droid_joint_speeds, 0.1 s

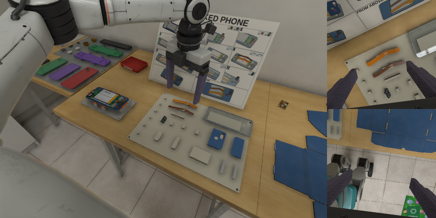R joints 170 57 -122 107 -41 115 -132, 279 -304 1199, 0 0 -100, 0 -100 0, 128. L joints 103 28 -104 74 103 -86 27, 555 182 925, -1 1 -100, -28 -96 0, 110. Torso joints 315. Base. Head 28 46. Camera 141 38 1286, 61 33 -72, 47 -88 0

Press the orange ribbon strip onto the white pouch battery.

[0.00, 0.02, 0.00, 0.00, -0.01, 0.01, -0.01, 0.00, -0.12, -0.10, -0.05, -0.05, -0.08, 0.15, 0.75, 0.14, 0.000, 0.000, 0.000, 0.00, 0.00, 0.00]
